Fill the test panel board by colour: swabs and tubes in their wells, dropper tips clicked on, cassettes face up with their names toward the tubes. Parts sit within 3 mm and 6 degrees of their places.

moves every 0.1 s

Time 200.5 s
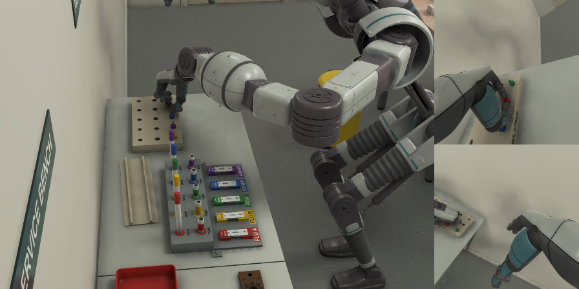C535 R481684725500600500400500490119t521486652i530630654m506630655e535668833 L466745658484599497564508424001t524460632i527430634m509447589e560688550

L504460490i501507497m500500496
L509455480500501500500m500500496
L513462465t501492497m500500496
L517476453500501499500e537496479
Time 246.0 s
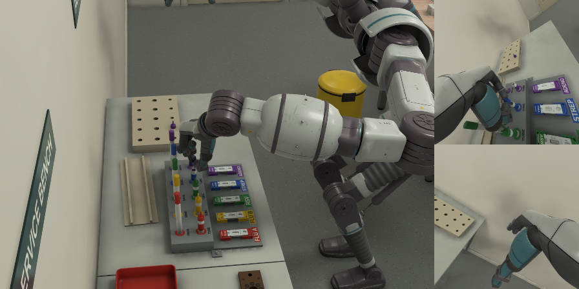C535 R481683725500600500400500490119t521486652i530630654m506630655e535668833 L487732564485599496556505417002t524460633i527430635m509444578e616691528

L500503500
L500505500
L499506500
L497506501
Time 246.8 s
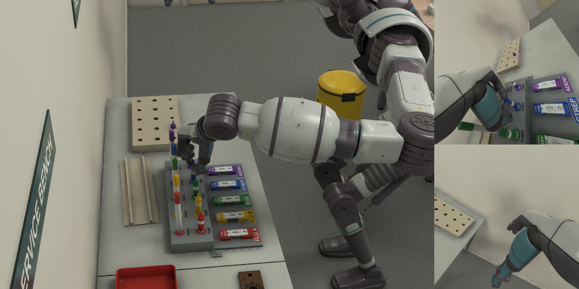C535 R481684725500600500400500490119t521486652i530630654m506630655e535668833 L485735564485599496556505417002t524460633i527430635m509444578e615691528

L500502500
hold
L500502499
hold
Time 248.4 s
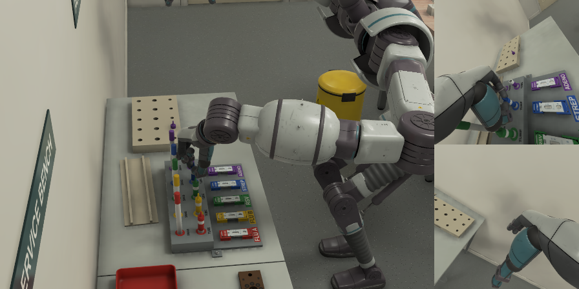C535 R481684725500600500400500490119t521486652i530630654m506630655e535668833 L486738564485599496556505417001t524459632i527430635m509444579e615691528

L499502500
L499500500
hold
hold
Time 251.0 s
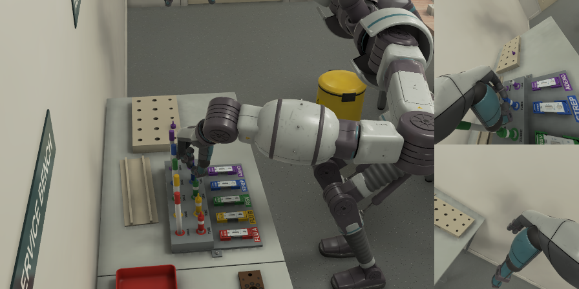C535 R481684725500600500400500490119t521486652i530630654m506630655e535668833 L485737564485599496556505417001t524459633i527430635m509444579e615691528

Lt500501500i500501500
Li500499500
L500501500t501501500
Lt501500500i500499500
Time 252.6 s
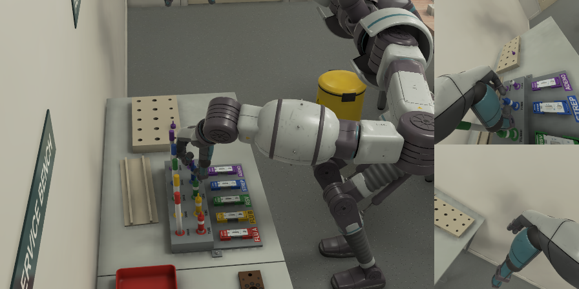C535 R481684725500600500400500490119t521486652i530630654m506630655e535668833 L485737564485599496556505417018t524469633i526415635m509446593e615691528

L500481500
L510473504
L527473511500499500500
L536480522
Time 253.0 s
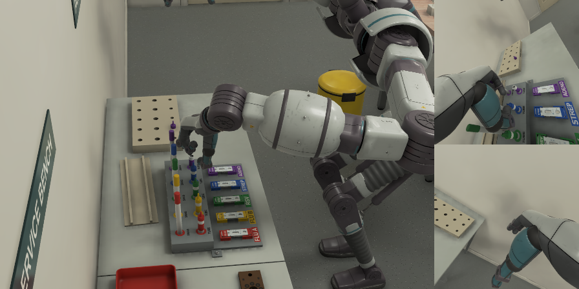C535 R481684725500600500400500490119t521486652i530630654m506630655e535668833 L490728566485599496556505417018t524469633i526415635m509446593e619690527

L534490533501498500500
L515497543501498500500
L491501548501498500500
L473502551501498500500e464492502
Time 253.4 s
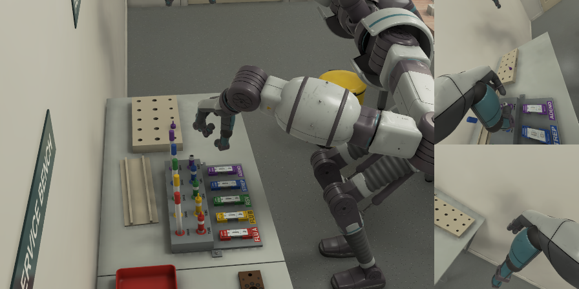C535 R481683725500600500400500490119t521486652i530630654m506630655e535668833 L497725582484599496559506419018t524469633i526415635m509446593e623691527

Re499501499 L466502550501498500500e456490503
L465500548501498500500e454489505
L466500547501498501500e453491508
L466502548501498501500e455491510
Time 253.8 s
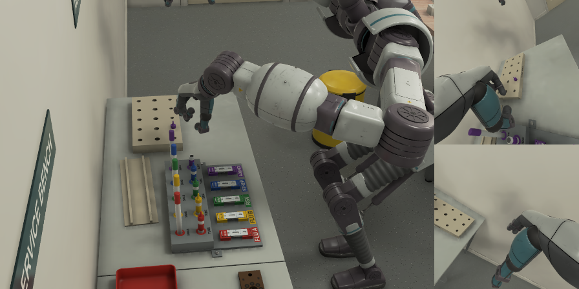C535 R481684725500600500400500490119t521486652i530630654m506630655e535669833 L484726602485599497561506421018t524469633i526415635m509446593e604686530

L468509548501498501500
L471517548500498501500
L475525546500498501500
L482527539e468502512
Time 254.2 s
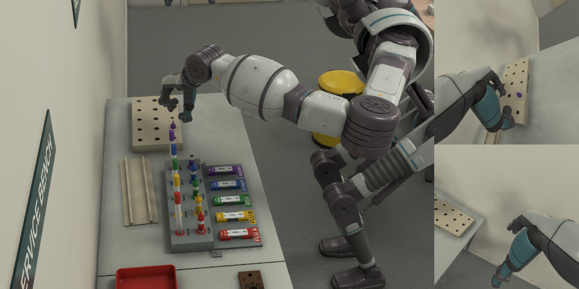C535 R481684725500600500400500490119t521486652i530630654m506630655e535669833 L472732622485599496563507423018t524469633i526415635m509446593e586685536

L488526530501499501500e479502508
L494517517
L498509507
hold
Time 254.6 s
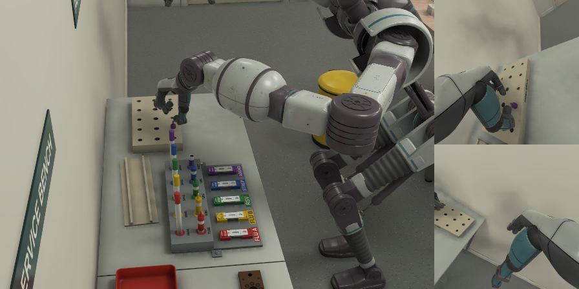C535 R481684725500600500400500490119t521486652i530630654m506630655e535669833 L469739631485599497564508423018t524469633i526415635m509446593e579686539

hold
L501501499
L501509499t500497500i500504500
L501518499t500496500i500505500
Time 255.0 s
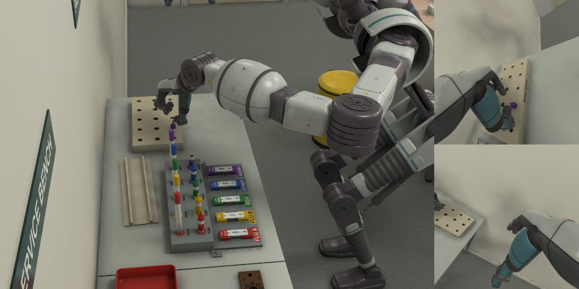C535 R481684725500600500400500490119t521486652i530630654m506630655e535669833 L469740631484599497564508423017t524468633i526416635m509446593e579686538

L501522499t500496500i501505500
L500519500t500497500i501505500
L500512500i501505500
L500507500t500498500i500505500
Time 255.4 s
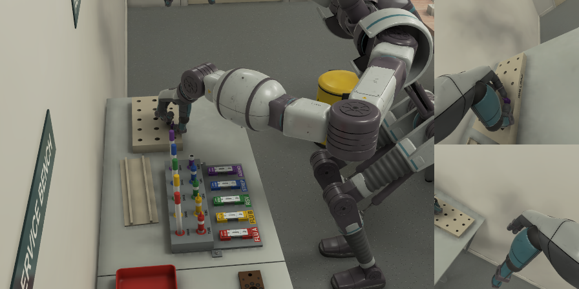C535 R481684725500600500400500490119t521486652i530630654m506630655e535669833 L469748630485599497564508423008t524463633i527423635m509446593e579689538

L500503500t500498500i500505500
Lt500497500i500505500
Lt500497500i501505500
Lt500501500i500500501
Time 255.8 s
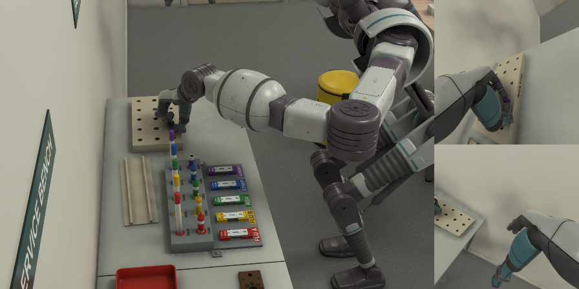C535 R481684725500600500400500490119t521486652i530630654m506630655e535669833 L469748631484599497564508423003t524461633i527429635m509446593e579690538

Lt500498499i500502499m500500499
Lt501495498i501505497m500501496
L500501499t501492497i501507496
L500490499i501506497m500500496
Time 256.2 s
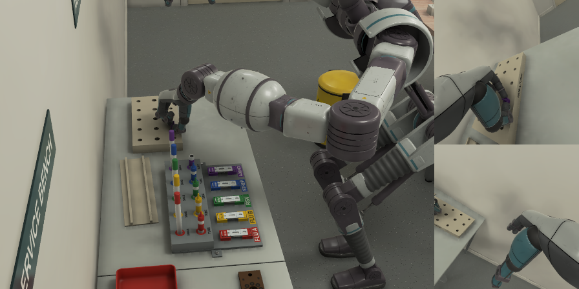C535 R481684725500600500400500490119t521486652i530630654m506630655e535669833 L469748631485599497564508423002t524460632i527429634m509447590e579690538

L501476498t501492498i501507498m500500496e502489500
L506461491499501500500m500500496e509485497
L513455481499502500500i501508497m500500496e519486493
L520464467500502500500
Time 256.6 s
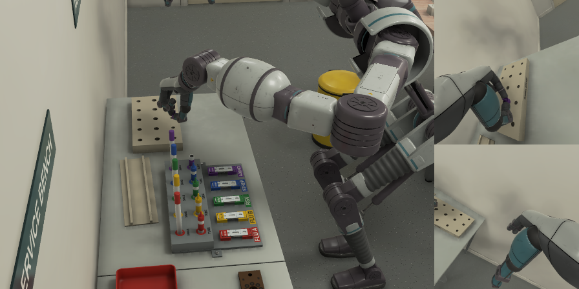C535 R481684725500600500400500490119t521486652i530630654m506630655e535668833 L472735627484599496563507423001t524460633i527430635m509446585e583685537

L525478456500503499500m500500496
L528492450500503499500
L529498449499503499500
L530501449499503498500m500499498
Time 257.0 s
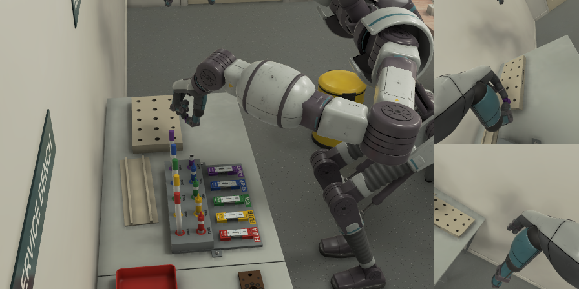C535 R481684725500600500400500490119t521486652i530630654m506630655e535668833 L482729607484599497560507420001t524460633i527430635m509446581e601687531

L527501449499503498500
L517504447500503499500
L504507448500503499500m500499499
L492508460e501499499
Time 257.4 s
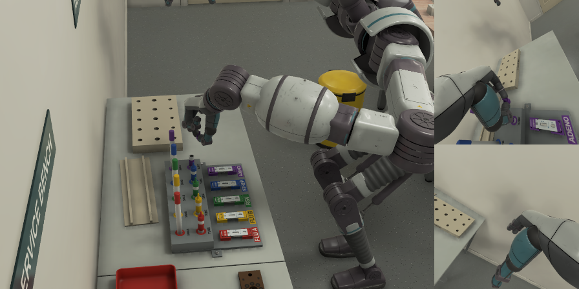C535 R481683725500600500400500490119t521486652i530630654m506630655e535668833 L489730586484599497556507418002t524460633i527430635m509445579e614690528

L486508476e491497501
L488504490
hold
L500500500499500500500
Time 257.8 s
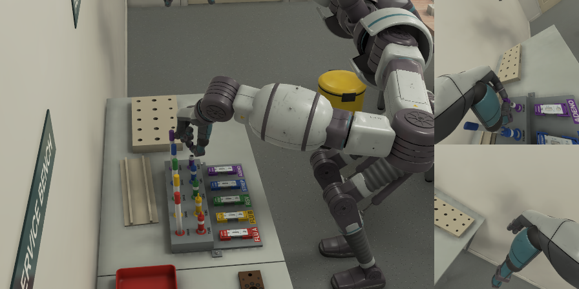C535 R481684725500600500400500490119t521486652i530630654m506630655e535669833 L485732580486599497556506417002t524460633i527430635m509445579e612690528

hold
hold
hold
L500503500
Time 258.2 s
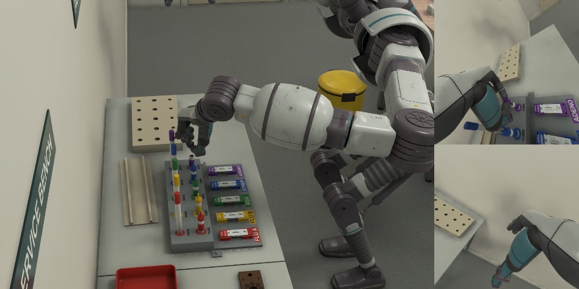C535 R481684725500600500400500490119t521486652i530630654m506630655e535669833 L485732580485599497556505417002t524460633i527430635m509444579e612690528

L501505499
L500507499
L498506500
L497505501
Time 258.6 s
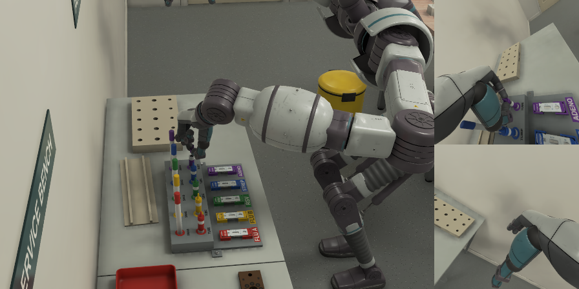C535 R481684725500600500400500490119t521486652i530630654m506630655e535669833 L485734579486599497556505417002t524460633i527430635m509444579e612690528

L497504501
L498503501
L498502501
L499501500
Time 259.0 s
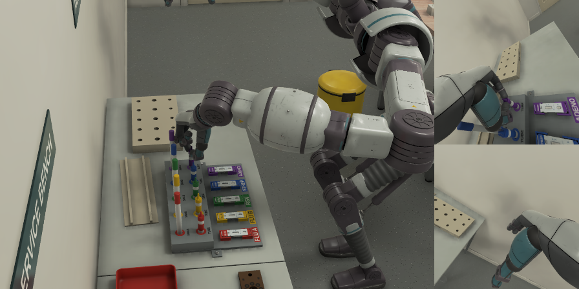C535 R481684725500600500400500490119t521486652i530630654m506630655e535669833 L484736580485599497556505417002t524460633i527430635m509444579e611690529

L500501500
L501501499
hold
hold
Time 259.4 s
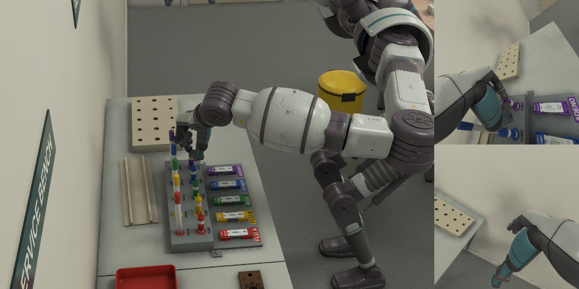C535 R481684725500600500400500490119t521486652i530630654m506630655e535669833 L484736580485599497556505417002t524460633i527430635m509444579e611690528

hold
L500503500t503486494i503513493m500500501
L500505500t504477488i505521487m500500502
L500507500t504474486i505523484m500500501
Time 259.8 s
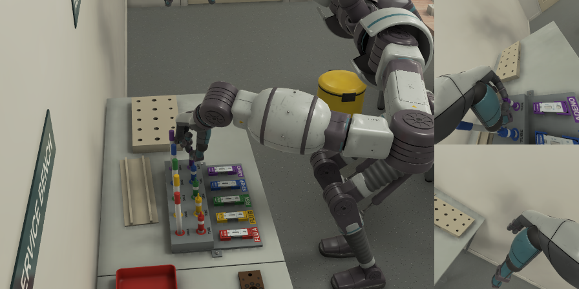C535 R481684725500600500400500490119t521486652i530630654m506630655e535669833 L484736580485599497556505417001t524459633i528430635m509445580e611690528

L500510500t505473486i505525484m500500499
L499512500
L499513500
hold
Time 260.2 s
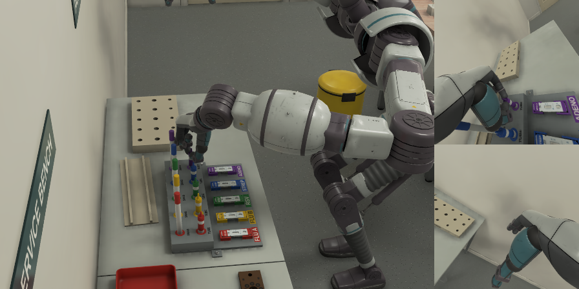C535 R481683725500600500400500490119t521486652i530630654m506630655e535669833 L484738580485599497556506417001t524459633i527430635m509445579e611691528

hold
L499507499
L499504500
L500502500
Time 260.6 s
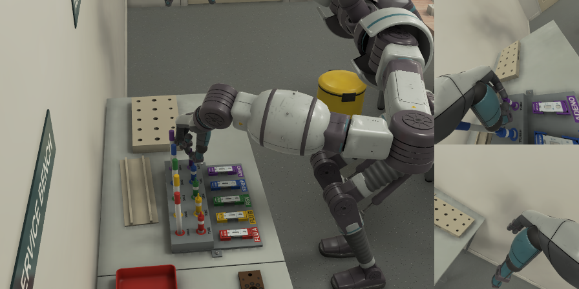C535 R481684725500600500400500490119t521486652i530630654m506630655e535669833 L484737580486599497556505417001t524459633i527430636m509445579e611691529

L500500500
hold
hold
hold
Lt502486493i503514492
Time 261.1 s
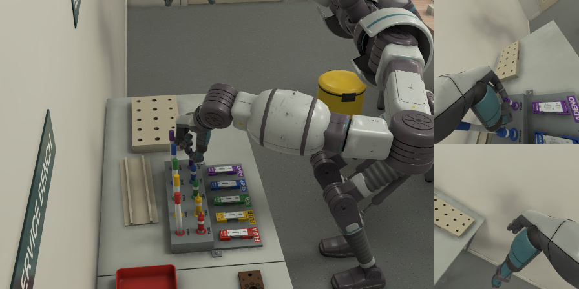C535 R481684725500600500400500490119t521486652i530630654m506630655e535669833 L484737580486599497556505417001t524459633i527430636m509445579e611691528

Lt500500499i500501500
Lt500501500i499500500
Li499499500
Lt501500500i500499500
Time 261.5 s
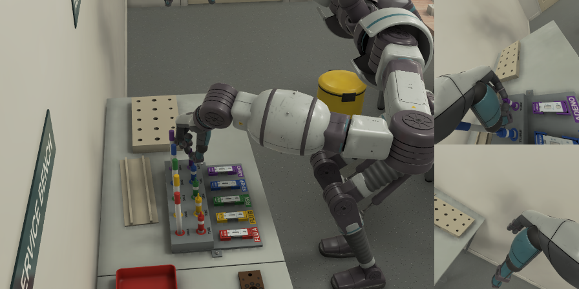C535 R481684725500600500400500490119t521486652i530630654m506630655e535669833 L484737580485599497556505417004t523461633i527428636m509445579e611691528

Lt501501500
Lt501505500i500495499m500500501
Lt501509500i499489498m500501506
Lt500510500i498486499m500500507
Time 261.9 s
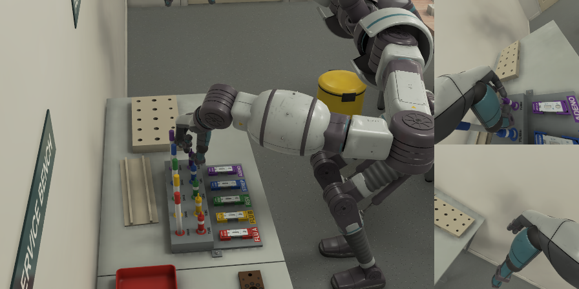C535 R481684725500600500400500490119t521486652i530630654m506630655e535669833 L484738580486599497556505417014t524468633i526420635m509445583e611691528

Lt500506500i499492500m500500507
Lt500501500m500500507
Lt500498500m500501506
hold
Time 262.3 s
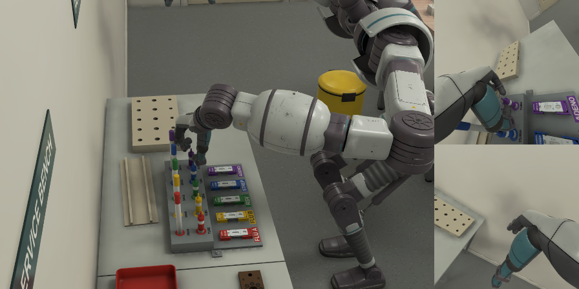C535 R481684725500600500400500490119t521486652i530630654m506630655e535669833 L484737580485599497556505417019t524470633i526415635m509446591e611691528

L500499500m499500502
Lt500499500
L500499500m500500501
L500494500
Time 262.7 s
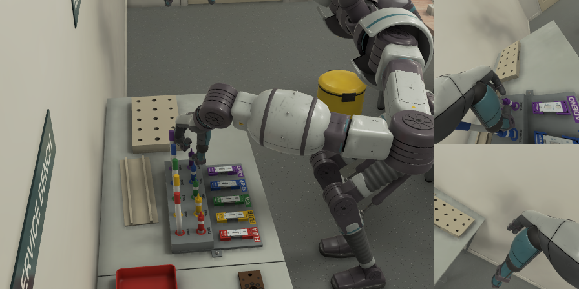C535 R481684725500600500400500490119t521486652i530630654m506630655e535669833 L484737580486599497556505417018t524469633i526415635m508446593e611691528

L500484500
L505472500500499500500
L515462499500496500500
L530466497501493499500
